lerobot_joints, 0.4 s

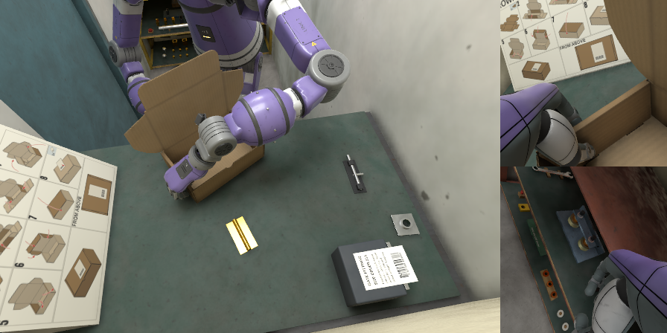R joints 31 29 -60 87 14 -45 -6, 310 -101 574, 0 -33 -94, 50 82 -28, 16, tips 17 25 106, 17 69 108, 6 44 74, -10 40 66. L joints 88 52 -76 99 79 -48 8, 530 138 906, -11 -13 -99, -79 62 0, 4, tips 14 -36 124, 19 -55 126, 4 -54 125, -12 -54 121. Torso joints 447. Base. Camera 791 442 1557, -49 -20 -85, -34 94 -3
{"right_j1.pos": 31.0, "right_j2.pos": 29.4, "right_j3.pos": -59.7, "right_j4.pos": 87.3, "right_j5.pos": 14.1, "right_j6.pos": -45.0, "right_j7.pos": -6.0, "right_grip.pos": 17, "right_thumb_x.pos": 17.1, "right_thumb_y.pos": 25.3, "right_thumb_z.pos": 106.4, "right_index_x.pos": 17.0, "right_index_y.pos": 68.8, "right_index_z.pos": 108.0, "right_middle_x.pos": 6.4, "right_middle_y.pos": 43.7, "right_middle_z.pos": 73.8, "right_ring_x.pos": -10.3, "right_ring_y.pos": 39.8, "right_ring_z.pos": 66.2, "left_j1.pos": 88.4, "left_j2.pos": 52.4, "left_j3.pos": -75.8, "left_j4.pos": 98.6, "left_j5.pos": 78.7, "left_j6.pos": -48.1, "left_j7.pos": 8.0, "left_grip.pos": 4, "left_thumb_x.pos": 14.3, "left_thumb_y.pos": -35.6, "left_thumb_z.pos": 124.2, "left_index_x.pos": 18.9, "left_index_y.pos": -54.8, "left_index_z.pos": 125.8, "left_middle_x.pos": 4.0, "left_middle_y.pos": -53.9, "left_middle_z.pos": 124.7, "left_ring_x.pos": -12.0, "left_ring_y.pos": -54.5, "left_ring_z.pos": 120.5, "t1.pos": 446.6, "forward.pos": 0.0, "left.pos": 0.0, "turn_left.pos": 0.0}

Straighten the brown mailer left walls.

{"right_j1.pos": 31.0, "right_j2.pos": 29.4, "right_j3.pos": -59.6, "right_j4.pos": 87.4, "right_j5.pos": 14.0, "right_j6.pos": -45.0, "right_j7.pos": -5.9, "right_grip.pos": 16, "right_thumb_x.pos": 17.0, "right_thumb_y.pos": 25.5, "right_thumb_z.pos": 106.4, "right_index_x.pos": 16.5, "right_index_y.pos": 68.7, "right_index_z.pos": 108.0, "right_middle_x.pos": 6.5, "right_middle_y.pos": 43.8, "right_middle_z.pos": 73.7, "right_ring_x.pos": -10.3, "right_ring_y.pos": 39.8, "right_ring_z.pos": 66.2, "left_j1.pos": 88.5, "left_j2.pos": 47.7, "left_j3.pos": -74.8, "left_j4.pos": 96.0, "left_j5.pos": 90.3, "left_j6.pos": -53.1, "left_j7.pos": -13.6, "left_grip.pos": 0, "left_thumb_x.pos": 17.1, "left_thumb_y.pos": -59.7, "left_thumb_z.pos": 114.2, "left_index_x.pos": 19.3, "left_index_y.pos": -37.3, "left_index_z.pos": 117.9, "left_middle_x.pos": 4.7, "left_middle_y.pos": -47.8, "left_middle_z.pos": 121.6, "left_ring_x.pos": -12.0, "left_ring_y.pos": -54.0, "left_ring_z.pos": 120.5, "t1.pos": 446.6, "forward.pos": -0.1, "left.pos": -0.1, "turn_left.pos": 0.0}
